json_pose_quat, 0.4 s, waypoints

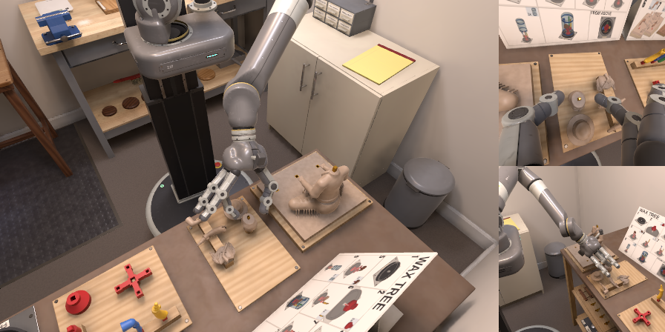R 561 10 99, 61 -25 -75, -14 -97 21, 54, tips 0 -44 176, 30 120 161, 0 34 177, -30 123 158. Camera 950 -168 774, -58 28 -76, 44 90 -1
{"arm": {"position": [0.561, 0.010, 0.099], "rotation": [0.123, 0.935, -0.032, 0.331], "gripper": 0.054, "thumb": [0.000, -0.044, 0.176], "index": [0.030, 0.120, 0.161], "middle": [0.000, 0.034, 0.177], "ring": [-0.030, 0.123, 0.158]}}

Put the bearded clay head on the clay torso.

{"arm": {"position": [0.561, 0.010, 0.089], "gripper": 0.056, "thumb": [0.000, -0.041, 0.175], "index": [0.030, 0.125, 0.157], "middle": [0.000, 0.039, 0.178], "ring": [-0.030, 0.125, 0.157]}}
